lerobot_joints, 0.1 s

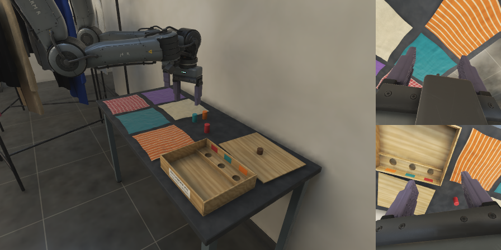R joints 9 -5 -13 89 -19 -100 -24, 466 -100 1076, 0 0 -100, -83 56 0, 76. L joints -4 -1 -2 99 -10 -95 -16, 409 214 1038, 0 0 -100, -48 -88 0, 76. Torso joints 742. Base. Camera 413 -889 1402, 6 87 -48, 100 -7 1
{"right_j1.pos": 9.3, "right_j2.pos": -5.5, "right_j3.pos": -12.8, "right_j4.pos": 88.9, "right_j5.pos": -18.7, "right_j6.pos": -99.7, "right_j7.pos": -24.3, "right_grip.pos": 81, "left_j1.pos": -3.9, "left_j2.pos": -0.5, "left_j3.pos": -2.4, "left_j4.pos": 99.2, "left_j5.pos": -10.2, "left_j6.pos": -95.4, "left_j7.pos": -15.9, "left_grip.pos": 81, "t1.pos": 741.8, "forward.pos": 0.0, "left.pos": 0.0, "turn_left.pos": 0.0}

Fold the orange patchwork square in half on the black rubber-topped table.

{"right_j1.pos": 8.8, "right_j2.pos": -6.0, "right_j3.pos": -14.7, "right_j4.pos": 88.5, "right_j5.pos": -22.1, "right_j6.pos": -99.2, "right_j7.pos": -28.2, "right_grip.pos": 79, "left_j1.pos": -6.1, "left_j2.pos": -0.7, "left_j3.pos": -2.4, "left_j4.pos": 101.7, "left_j5.pos": -12.3, "left_j6.pos": -95.7, "left_j7.pos": -18.9, "left_grip.pos": 79, "t1.pos": 741.8, "forward.pos": -0.1, "left.pos": 0.1, "turn_left.pos": 0.0}
